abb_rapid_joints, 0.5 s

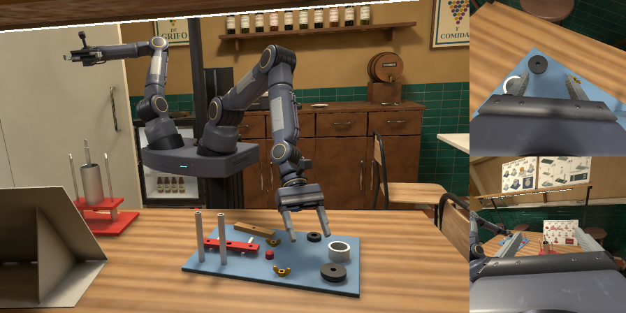R joints -2 -32 -43 103 50 87 89, 271 -354 560, 70 71 -7, 71 -70 -3, 110. L joints 63 41 12 88 22 -12 136, 439 693 91, 51 51 -70, 71 -70 0, 76. Torso joints 571. Base. Camera 1171 990 491, -80 -55 -25, -55 83 -5
T_ROB_R: MoveAbsJ [-1.9,-32.0,-43.0,103.2,49.5,86.8,89.1], vmax, fine, tool0;
T_ROB_R: g_MoveTo 110.0;
T_ROB_L: MoveAbsJ [63.2,41.5,12.1,88.2,22.4,-11.5,135.5], vmax, fine, tool0;
T_ROB_L: g_MoveTo 75.6;
Set_torso [571.4];
Set_base [0.0,0.0,0.0];

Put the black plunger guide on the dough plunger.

T_ROB_R: MoveAbsJ [-1.8,-32.0,-43.0,103.2,49.5,86.7,89.1], vmax, fine, tool0;
T_ROB_L: MoveAbsJ [66.1,48.5,13.0,76.7,20.5,-6.4,133.9], vmax, fine, tool0;
